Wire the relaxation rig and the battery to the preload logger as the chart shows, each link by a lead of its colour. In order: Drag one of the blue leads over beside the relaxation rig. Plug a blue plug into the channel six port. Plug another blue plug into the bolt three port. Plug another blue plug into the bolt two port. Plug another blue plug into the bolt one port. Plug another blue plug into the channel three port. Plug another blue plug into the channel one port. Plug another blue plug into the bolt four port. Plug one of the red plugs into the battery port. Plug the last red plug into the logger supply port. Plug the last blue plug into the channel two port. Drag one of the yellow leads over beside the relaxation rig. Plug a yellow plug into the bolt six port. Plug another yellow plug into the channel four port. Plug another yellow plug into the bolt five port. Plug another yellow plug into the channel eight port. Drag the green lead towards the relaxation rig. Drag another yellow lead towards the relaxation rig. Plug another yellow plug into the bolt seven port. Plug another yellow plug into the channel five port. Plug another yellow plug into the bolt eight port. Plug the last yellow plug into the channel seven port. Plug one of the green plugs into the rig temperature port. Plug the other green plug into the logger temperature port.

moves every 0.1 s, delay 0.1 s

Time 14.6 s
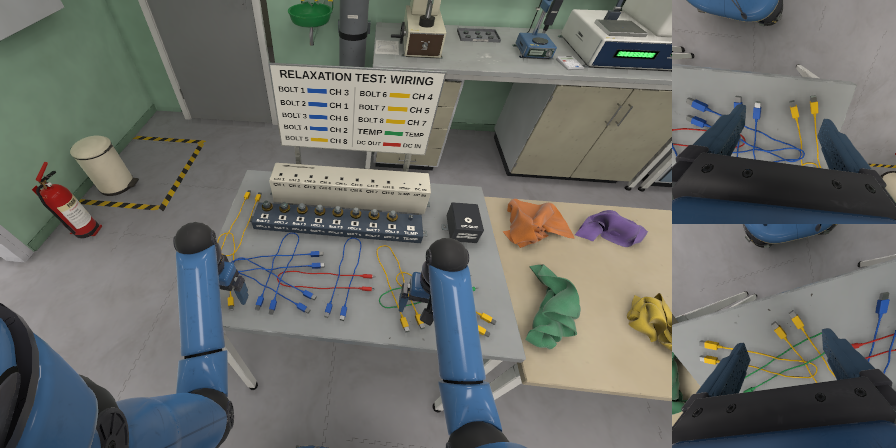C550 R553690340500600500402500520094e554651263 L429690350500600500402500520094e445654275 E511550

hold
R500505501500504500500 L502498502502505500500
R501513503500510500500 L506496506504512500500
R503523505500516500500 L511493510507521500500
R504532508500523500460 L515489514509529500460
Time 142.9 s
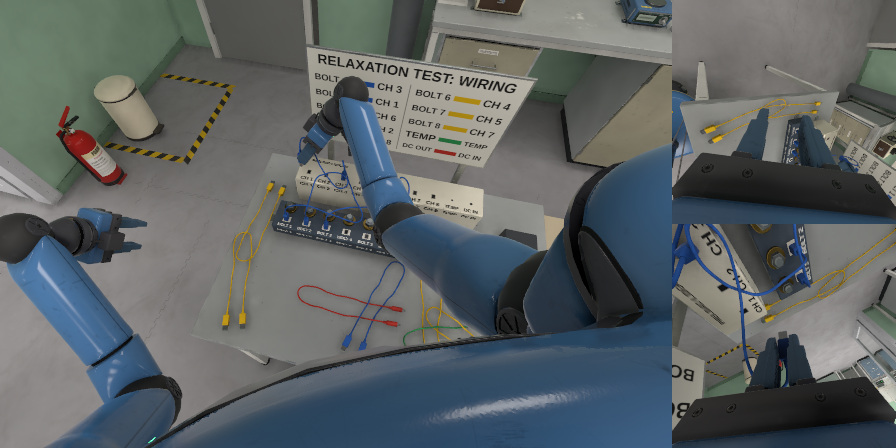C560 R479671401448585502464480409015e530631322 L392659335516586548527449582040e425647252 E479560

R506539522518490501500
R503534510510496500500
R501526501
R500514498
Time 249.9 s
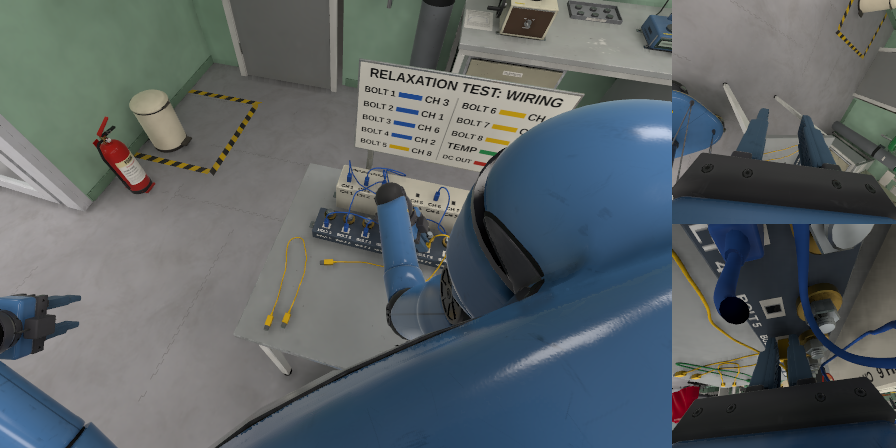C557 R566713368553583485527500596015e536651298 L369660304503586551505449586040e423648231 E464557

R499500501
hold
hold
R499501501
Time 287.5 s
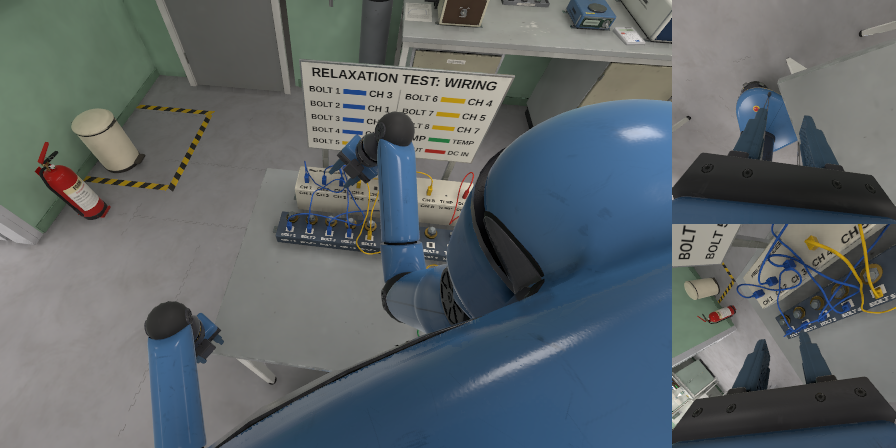C557 R503660390456586526572551453040e532649306 L423710296500600500561499579044e446654218 E464557

B487488435
B487487431
B486486427
B485486423
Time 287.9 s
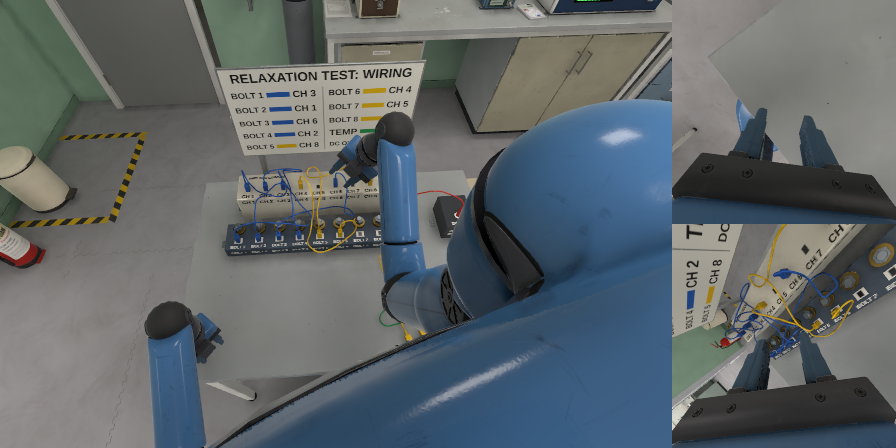C557 R503659390456586526572551453040e531649307 L423710296500600500561499579044e446654218 E464557

B484485420
B484485419
B484485419
B485485420
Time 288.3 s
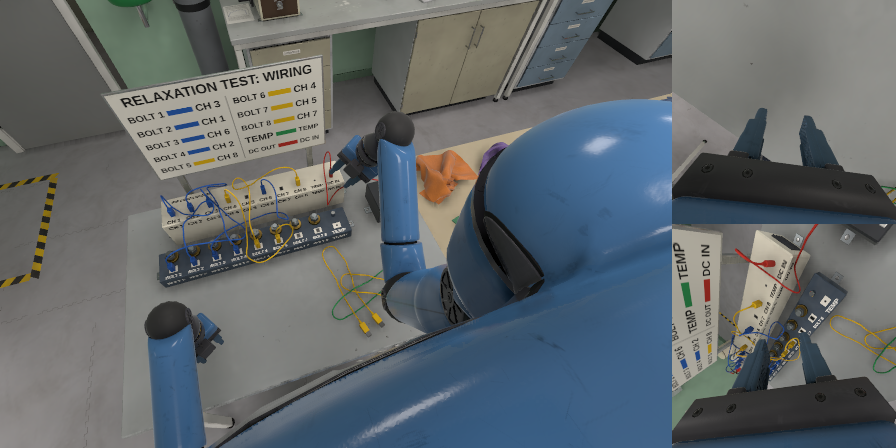C557 R503660390455586526572551453040e530649306 L423710296500600500561500579044e445654217 E464557

B485485422
B485486424
B485487426
B486487430
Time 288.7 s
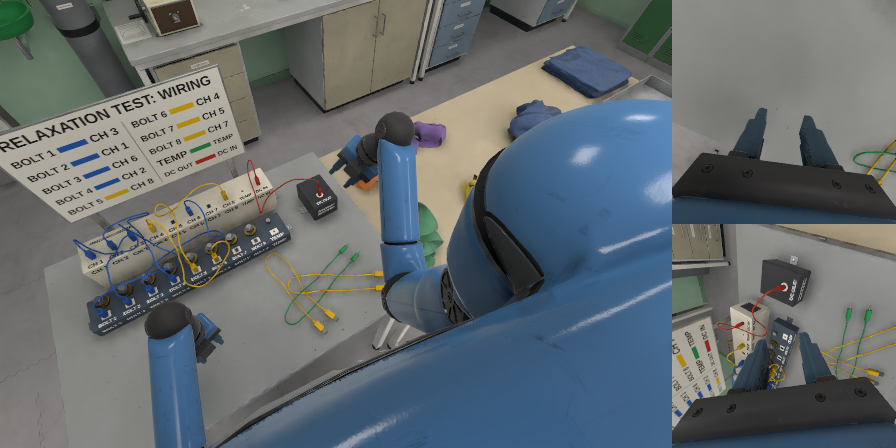C557 R503660390455586526572551453040e530649306 L423710296500600500561500579044e445654217 E464557

L500499499500500500500 B488488435
B489489440
B490490446
B491491453
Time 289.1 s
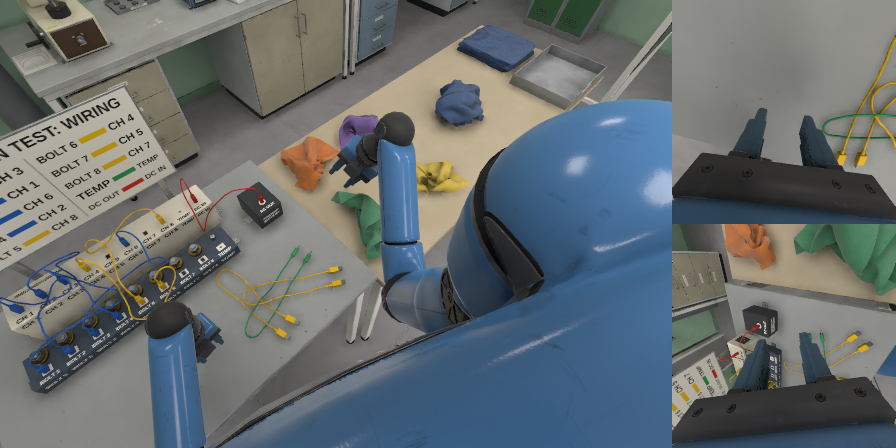C557 R502660390455586526572552453040e531649306 L423710296500600500561500579044e445654218 E464557

B493492460
B494494468
B495495476
B497497484
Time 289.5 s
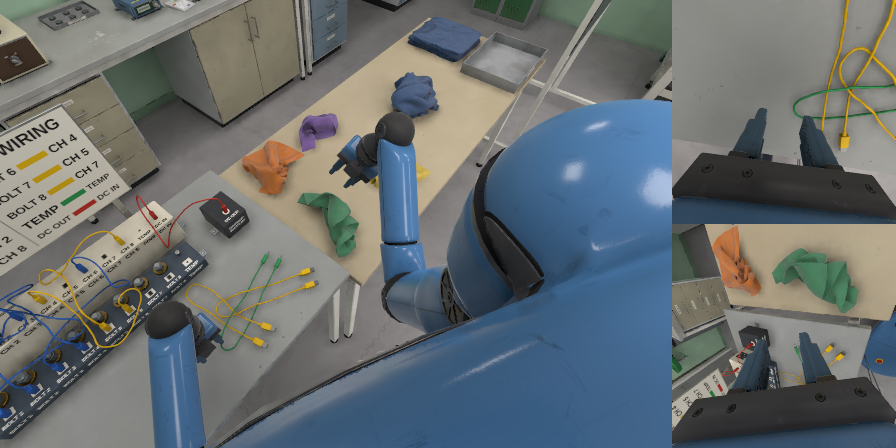C557 R502660390455586526572552453040e533649306 L423710296500600500561500579044e446654219 E464557

B499498492
hold
hold
hold
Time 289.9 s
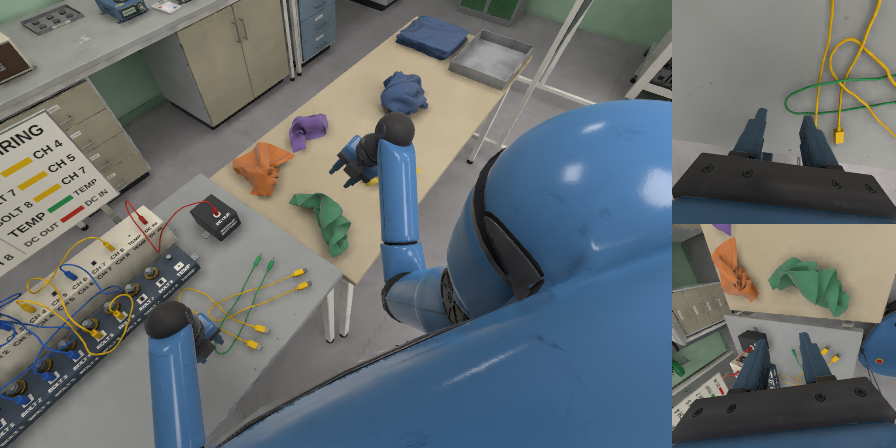C557 R502659390455586526572551453040e534649306 L423710296500600500561500579044e446654219 E464557

hold
hold
hold
E511499
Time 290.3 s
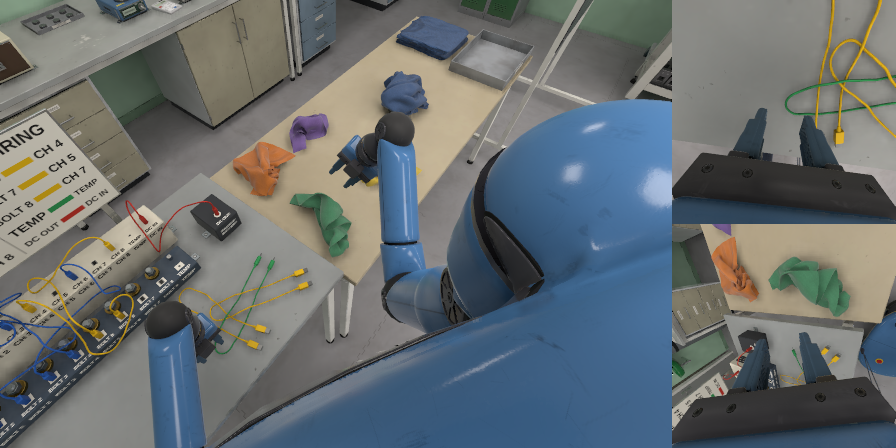C557 R502659390455586526572551453040e534649306 L423710296500600500561500579044e446654219 E464557

E536498
E569496
E601493
E622492
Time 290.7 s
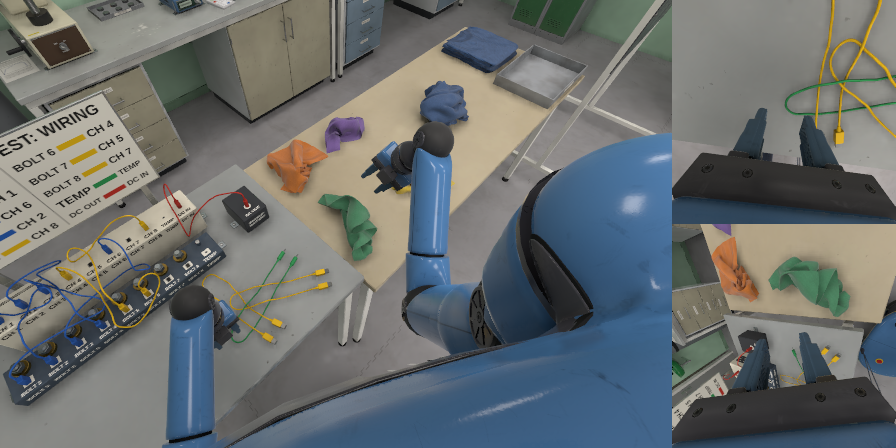C556 R531660387461586533562551441040e547649298 L435711309500600500574500567044e445654229 E475556

E628491
E619492
E596494
E561496
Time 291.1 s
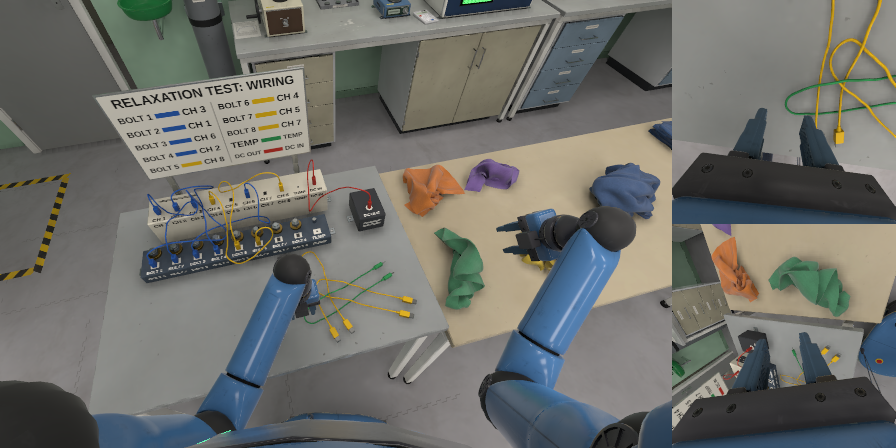C554 R605660348484586549523551417040e573650264 L483711330500600500598500519044e450655257 E506554

hold
hold
hold
hold
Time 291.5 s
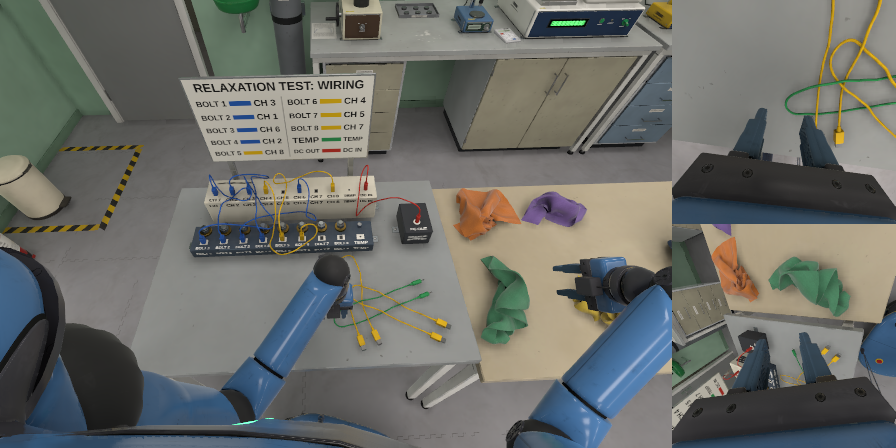C554 R622660331491586551510551415040e577650252 L498711331500600500600500504044e454655264 E514554

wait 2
L501499500
L502497500
L502497501
L501498501
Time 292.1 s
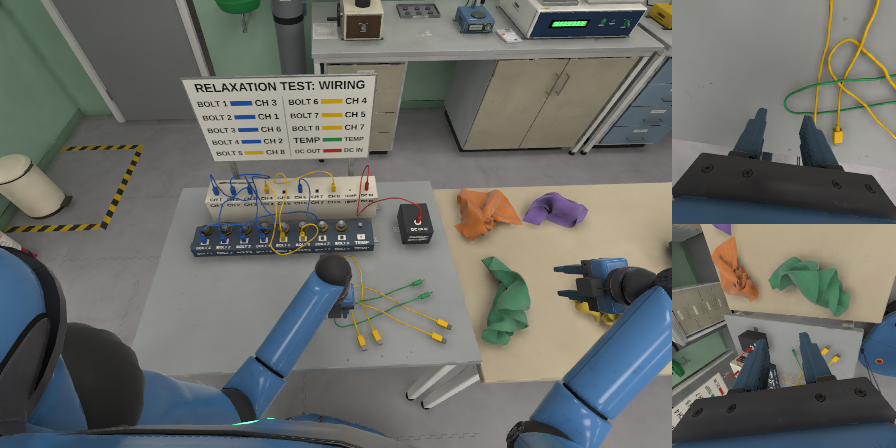C554 R622660330491586551510551415040e577650252 L499711332500600500600500504044e455655265 E515554

hold
L500499500
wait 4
L501500500
hold
hold
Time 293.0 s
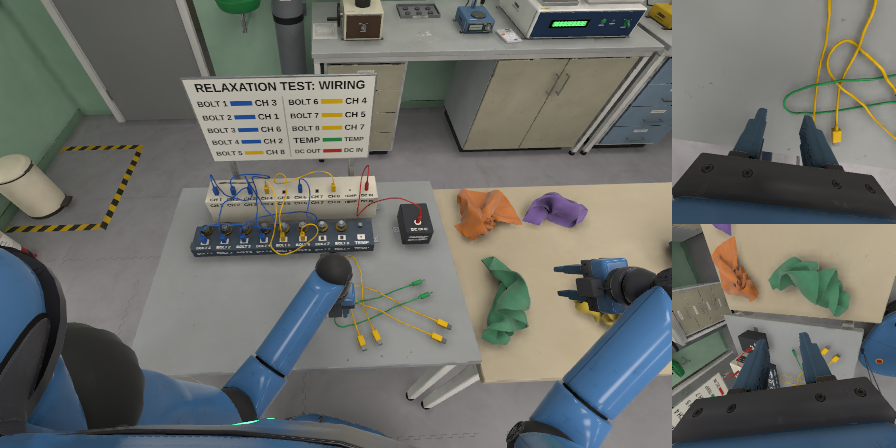C554 R622660330491586551510551415040e577650252 L499710332500600500600500504044e455655265 E515554

hold
L501517501500490500490
L501533501500482500500
L500532501500487500500
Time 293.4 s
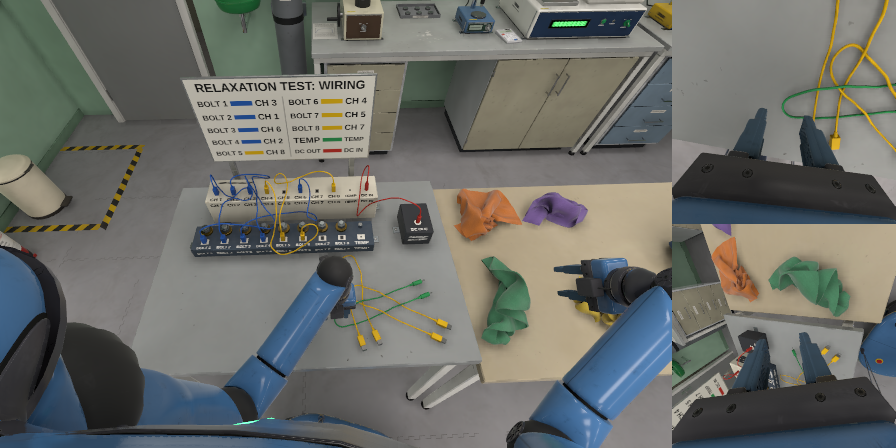C554 R622660330491586551510551415040e577650252 L499716332500600500599500514041e455655266 E515554

L500523500500495500500
L500516500
L500511500500500500466
L500506499
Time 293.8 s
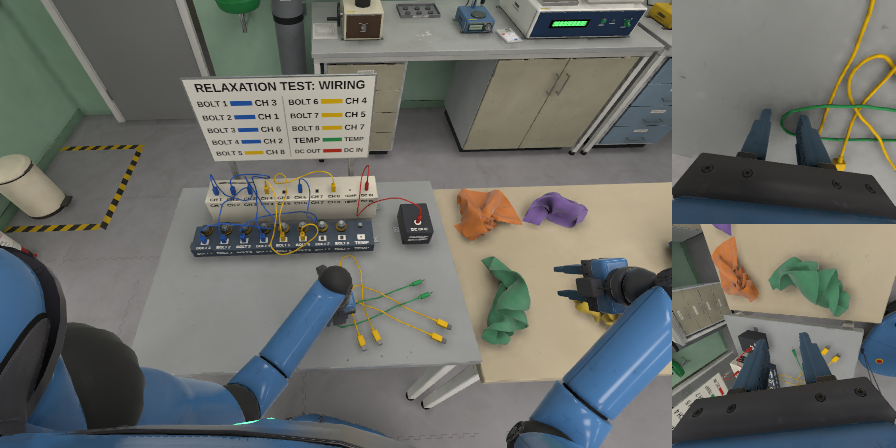C554 R622660330491586551510551415040e577650252 L500725332500600499598500522027e456654266 E515554

hold
hold
hold
hold
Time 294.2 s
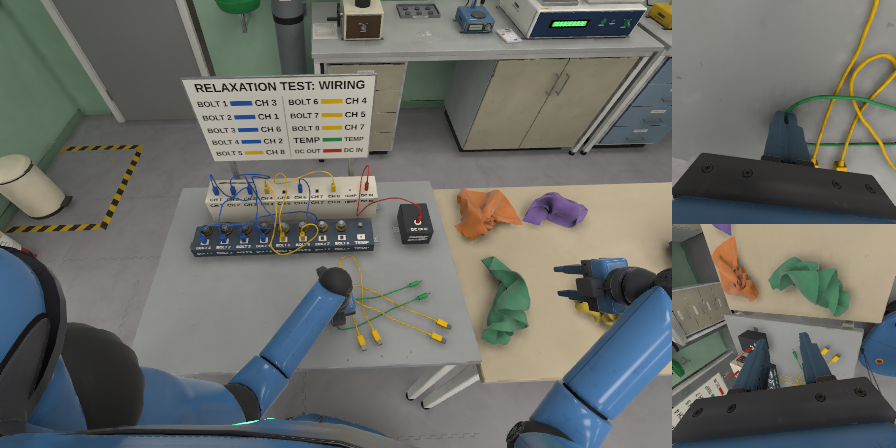C554 R622660330491586551510551415040e577650252 L500726332500600500598500522003e456654267 E515554

L500486500
L500469501501500499500
L500453502502500493500
L499441504502500486500
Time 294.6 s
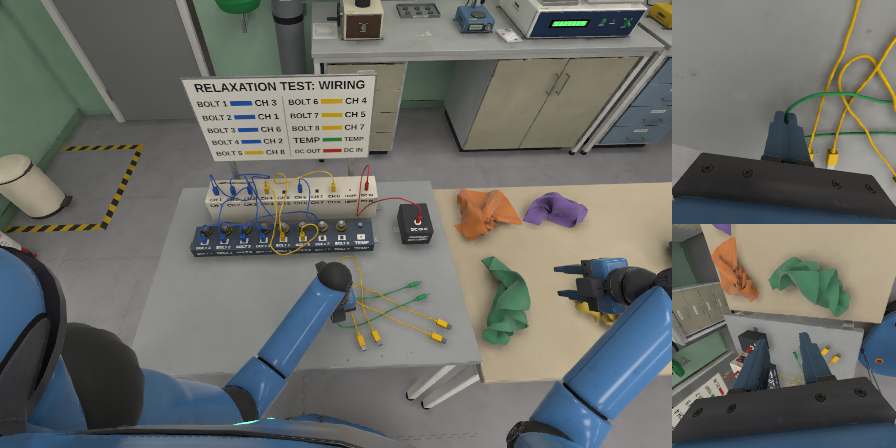C554 R622661330491586551510551415040e577650252 L500717332502600501597498522003e455655265 E515554

L499436504503500481500
L500434504505500478500
L500434505506500476500
L500436505506500475500
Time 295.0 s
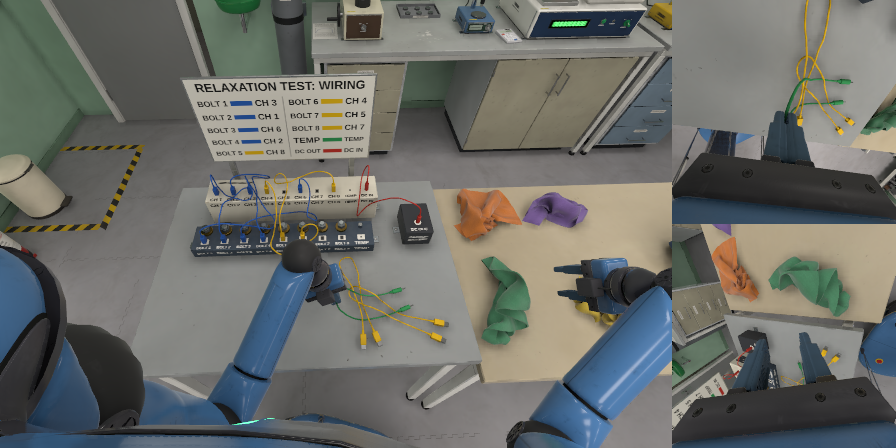C554 R622660330491586551510551415040e577650252 L500689334532594507592467521003e451655260 E515554

L501441504507500476500
L501446503507500479500
L501451502508499481500
L501456501508499482500
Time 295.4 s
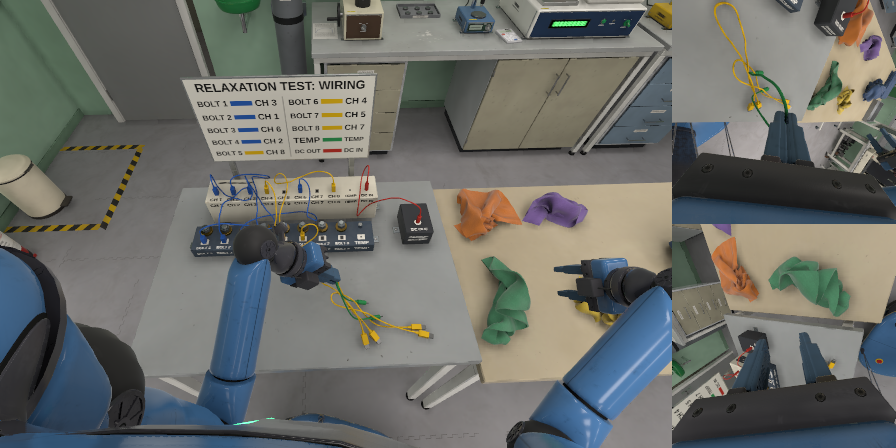C554 R622660330491586551510551415040e577650252 L500663336561577517576436516003e450655257 E515554

L501462501508499484500
L500467501507499487500
L500473501506499490500
L500479501505499492500
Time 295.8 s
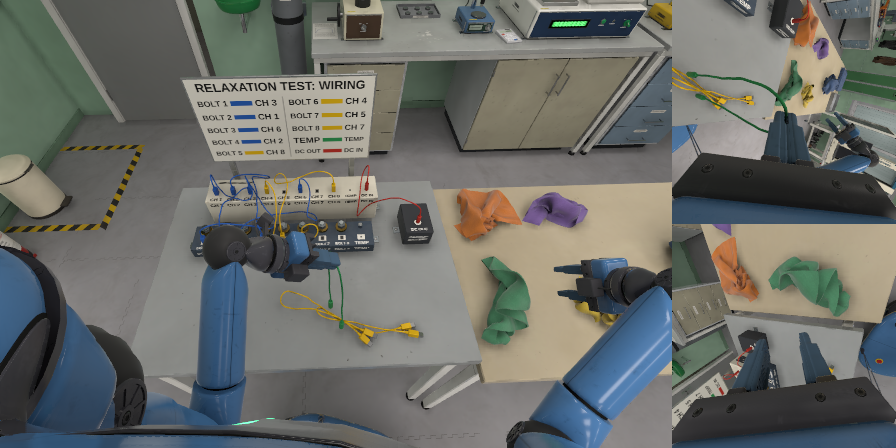C554 R622660330491586551510551415040e577650252 L500647336576560525560420509003e450655254 E515554

L500488501503499495500
hold
hold
hold
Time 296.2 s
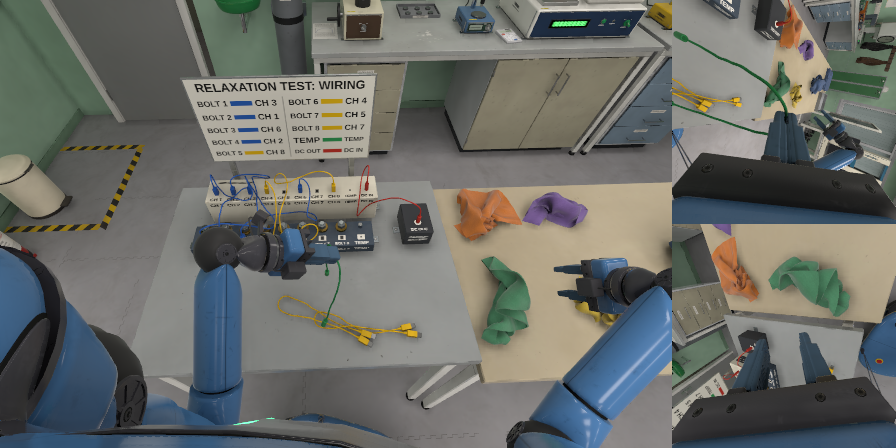C554 R622660330491586551510551415040e577650252 L500643336579554528555417507003e450655253 E515554

hold
hold
hold
hold
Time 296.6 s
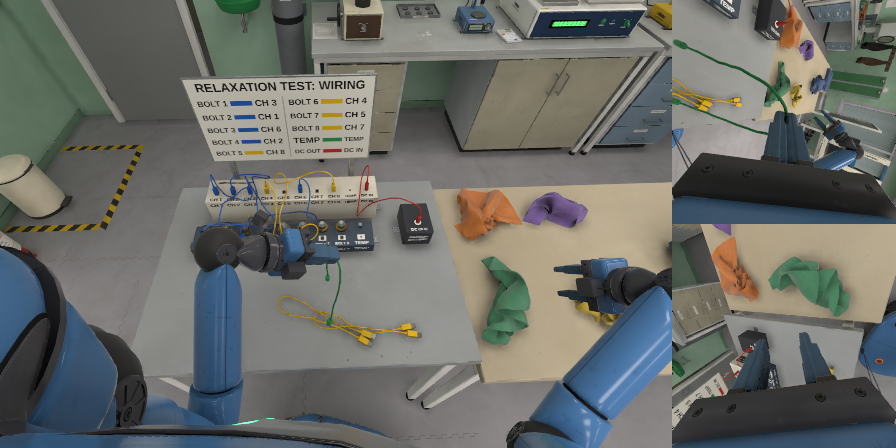C554 R622660330491586551510551415040e577650252 L500643336579554528555417507003e450655253 E515554

hold
hold
hold
hold
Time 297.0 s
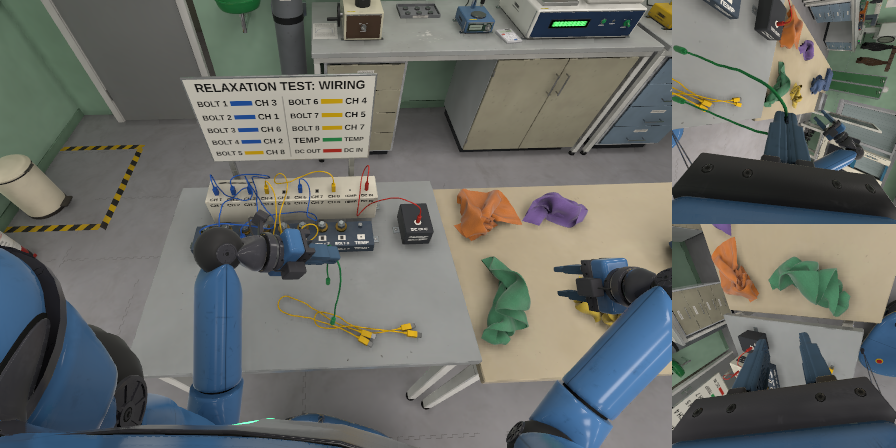C554 R622660330491586551510551415040e577650252 L500643336579554528555417507003e450655253 E515554

hold
hold
hold
hold
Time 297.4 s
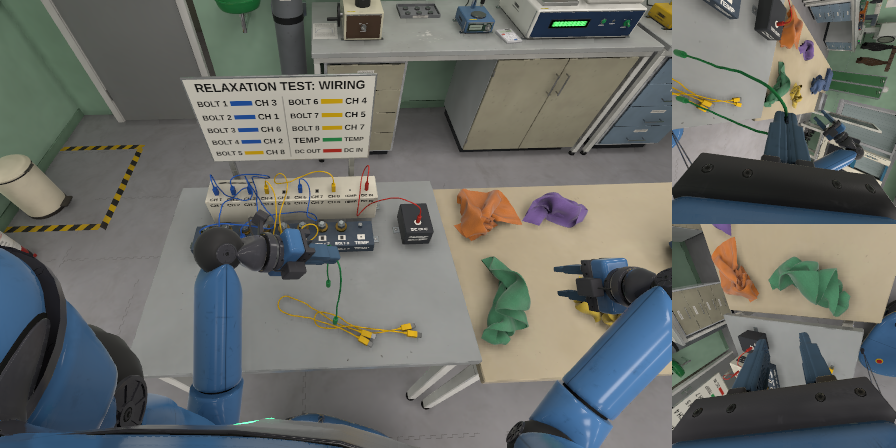C554 R622660330491586551510551415040e577650252 L500643336579554528555417507003e450655253 E515554

hold
hold
hold
hold
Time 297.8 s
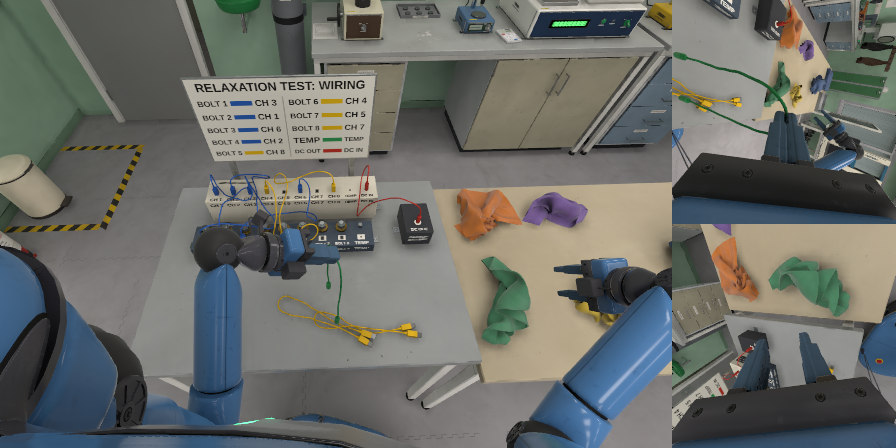C554 R622660330491586551510551415040e577650252 L500643336579554528555417507003e450655253 E515554

hold
hold
hold
hold
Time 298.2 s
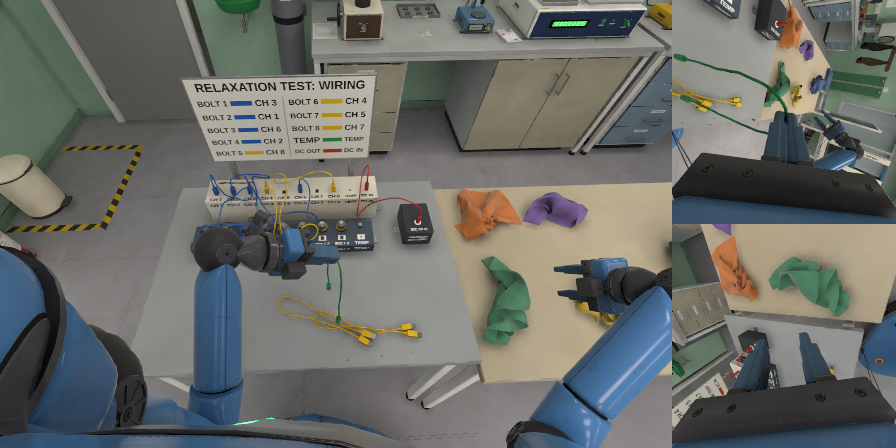C554 R622660330491586551510551415040e577650252 L500643336579554528555417507003e450655253 E515554

hold
hold
hold
hold
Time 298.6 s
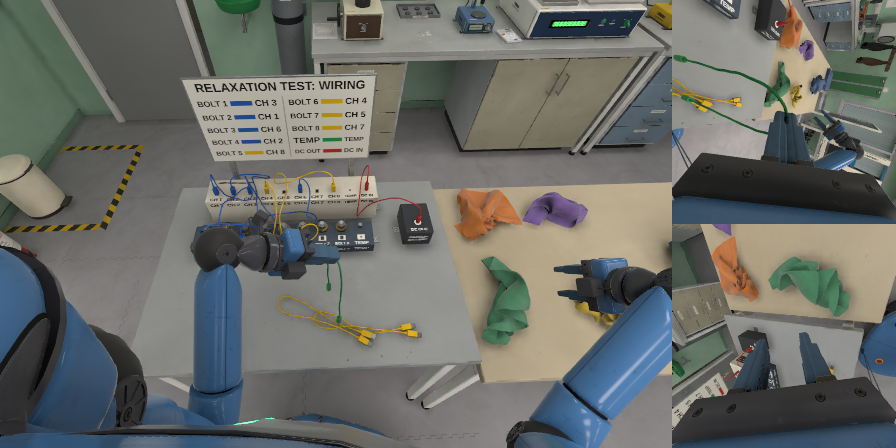C554 R622660330491586551510551415040e577650252 L500643336579554528555417507003e450655253 E515554

hold
L512501507498505501500
L525502515496510503500
L538503523494514505500
